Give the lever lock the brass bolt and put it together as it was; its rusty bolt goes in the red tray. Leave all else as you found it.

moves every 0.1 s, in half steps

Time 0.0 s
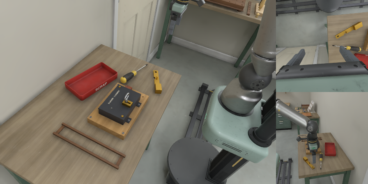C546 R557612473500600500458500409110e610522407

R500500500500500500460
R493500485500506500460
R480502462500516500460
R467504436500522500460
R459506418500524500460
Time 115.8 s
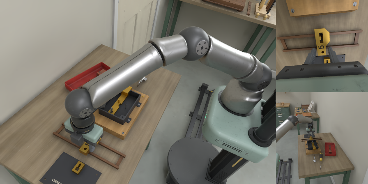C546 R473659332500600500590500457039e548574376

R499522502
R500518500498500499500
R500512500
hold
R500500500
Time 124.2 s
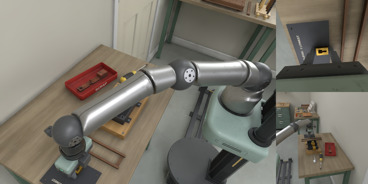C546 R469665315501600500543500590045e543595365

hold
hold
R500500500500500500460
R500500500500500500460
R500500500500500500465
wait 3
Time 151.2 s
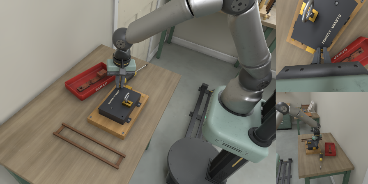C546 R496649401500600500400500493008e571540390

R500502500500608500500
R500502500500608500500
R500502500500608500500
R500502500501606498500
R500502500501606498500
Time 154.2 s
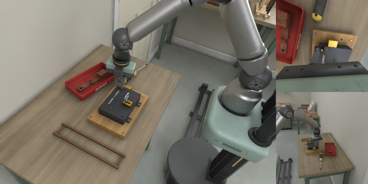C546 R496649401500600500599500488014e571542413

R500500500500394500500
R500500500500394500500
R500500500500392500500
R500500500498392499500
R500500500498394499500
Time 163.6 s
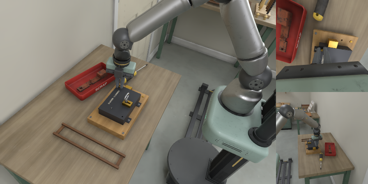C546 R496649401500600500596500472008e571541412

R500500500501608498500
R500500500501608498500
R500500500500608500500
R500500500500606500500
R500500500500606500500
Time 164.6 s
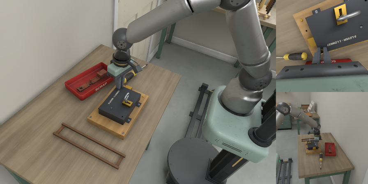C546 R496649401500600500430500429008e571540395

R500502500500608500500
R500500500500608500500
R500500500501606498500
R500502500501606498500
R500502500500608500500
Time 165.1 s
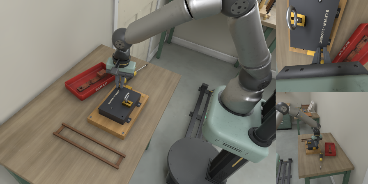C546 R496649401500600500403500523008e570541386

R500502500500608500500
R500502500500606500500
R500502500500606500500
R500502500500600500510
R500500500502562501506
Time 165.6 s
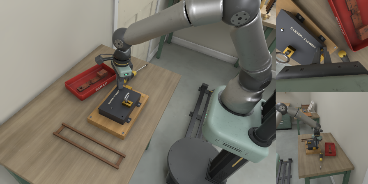C546 R496649401500600499468501595018e570544378

hold
R500500500500502500500
R500500500501492498500
R500500500501454498500
R500500500500414500500
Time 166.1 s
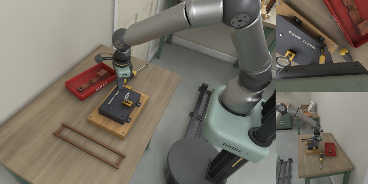C546 R496650400500600500463500593014e570544378

R499500502499396502500
R500500500500392500500
R500500500500392500500
R500500500500394500500
R500500500500394500500
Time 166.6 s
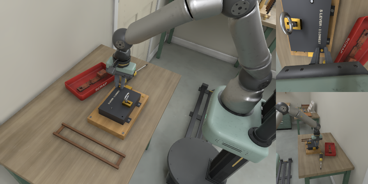C546 R496650401500600500401500517014e571541387

R500500500500392500500
R500500500500392500500
R500500500500392500500
R500500500500394500500
R500500500500394500500
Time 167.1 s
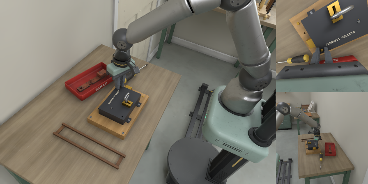C546 R496650401499600500435500424014e571540396

R500500500500394500500
R500500500500392500500
R500500500501392498500e498502523
R500500500501394498500
R500500500500394500500
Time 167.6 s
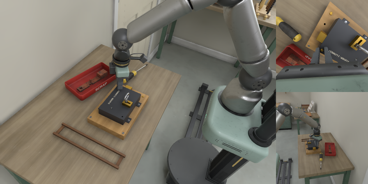C546 R496649401500600500531500405014e571540404

R502500501500392500500
R500500500500392500500
R500500500500394500500
R500500500500394500500
R500500500500394500500
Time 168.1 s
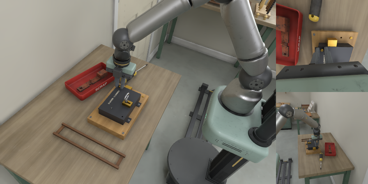C546 R496649401500600500595500468014e571541413

R500500500500394500500
R500500500500392500500
R500500500500392500500
R500502500500394500500
R500502500500394500500
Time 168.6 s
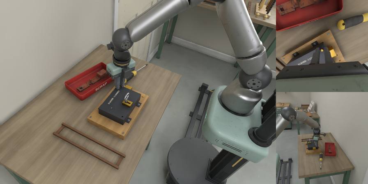C546 R496650401500600500570500572014e571544422

R500500500500400500500
R500500500500438500500
R500500500
hold
hold
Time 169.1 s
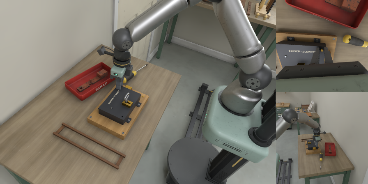C546 R496650401500600500528500596014e571546426

R500500500498500499486
hold
R500500500500500500500
hold
R500500500500524500500
R500500500500566500500
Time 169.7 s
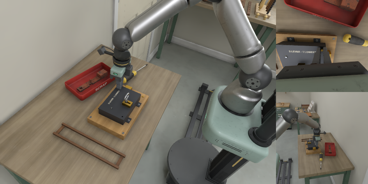C546 R496650401500600500535500594008e571546426

R500500500500594500500
R500500500500602500500
R500500500501604498500
R500500500501604498500
R500500500500604500500
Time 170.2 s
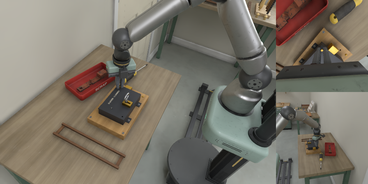C546 R496650401500600500597500526008e571543417

R500500500500604500500
R500500500501604498500
R500500500501604498500
R500500500500604500500
R500500500500604500500
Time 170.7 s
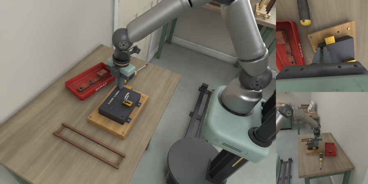C546 R496650401500600500580500440008e571541408

R500500500500604500500
R500500500500602500500
R500500500501602498500
R500500500501604498500
R500500500500604500500
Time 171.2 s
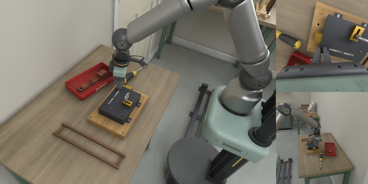C546 R496650401500600500484500401008e571540400

R500500500500604500500
R500500500500604500500
R500500500500604500500
R500500500500602500500
R500500500500604500500
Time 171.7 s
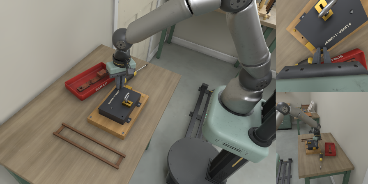C546 R496650401500600500408500460008e571540392

R500500500500604500500
R500500500500604500500
R500500500500580500510
R500500500500538500506
hold
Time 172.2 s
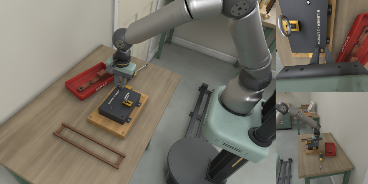C546 R496650401500600499406500534014e570541386

hold
hold
hold
R500500500500454500500
R500498500500408500500
R499496502500392500500
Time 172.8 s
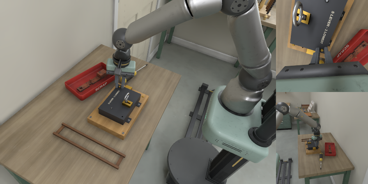C546 R496649401500600499400500490014e571541389

R500496500500392500500
R500496500500392500500
R500496500500392500500
R500496500500390500500
R500498500500390500500
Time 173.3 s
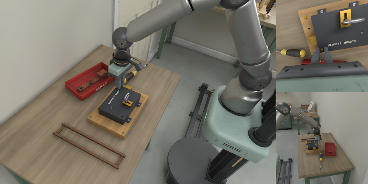C546 R496648401500600500458500409014e571540397

R500498500500392500500
R500498500500392500500
R500496500500392500500
R503494499500396500500
R518484498500422500500
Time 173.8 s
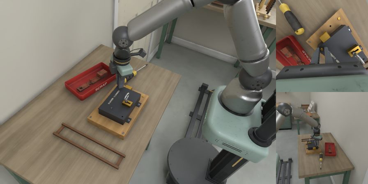C546 R497647401500600500554500416014e572539406

R539476496500450500500
R567482491500464500500
R587500487498466499500
R594518487498464499500
R586534489500466500500
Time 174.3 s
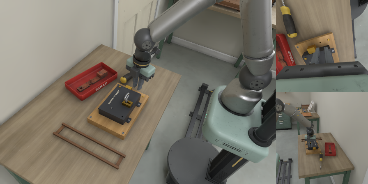C546 R517647398500600500581500441014e585531407

R556548493500466500500
R527556497500466500500e482512502
R508548498501480498500
R504530498500494500500
hold
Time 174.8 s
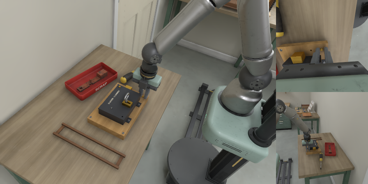C546 R523658397500600500590500457014e583532407

R499504502500500500500
hold
hold
R499498502500500500486
hold
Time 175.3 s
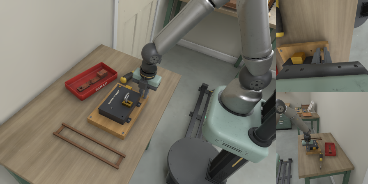C546 R523658397500600500591500458008e583532407

R500500500
hold
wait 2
R500484500500498500500
R500466500500494500500
R496444495500482500500
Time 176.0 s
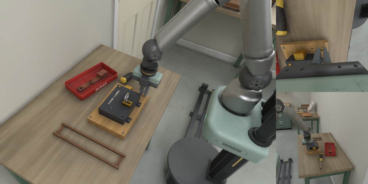C546 R523653397500600500592500461008e586531407

R492428487500468500500
R485424473500462500500
R475428459500462500500
R465442444499462497500
R459456433498464499500
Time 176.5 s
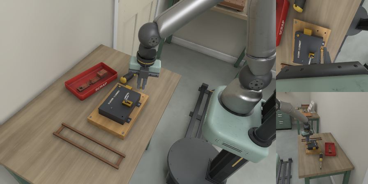C546 R517634386501600500600499496008e591528405

R455472425500464500500
R456486423500462500500
R454502422499462502500
R455518425499464502500
R463542438500464500500
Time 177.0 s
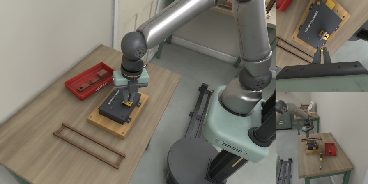C546 R504634365501600500595499531008e579535402

R473560455500464500500
R487558476499470502500
R497544493499480502500
R500524500499490502500
hold
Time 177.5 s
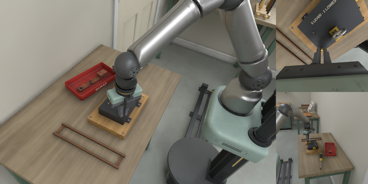C546 R502646361500600500587500550008e569542401

hold
hold
R501506503
R501512503
hold
hold
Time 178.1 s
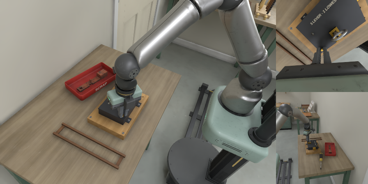C546 R502648361500600500587500550008e569542401

hold
R500504500
R500508500500508500500
R500508500500544500500
R500504500500582500500
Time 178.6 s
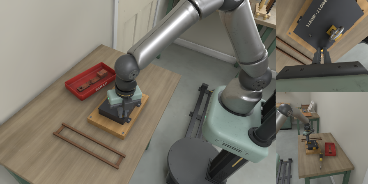C546 R502649361500600499596500528008e569542399

R500500500501598498500
R500502500501602498500
R500500500500602500500
R500500500500602500500
R500500500500602500500
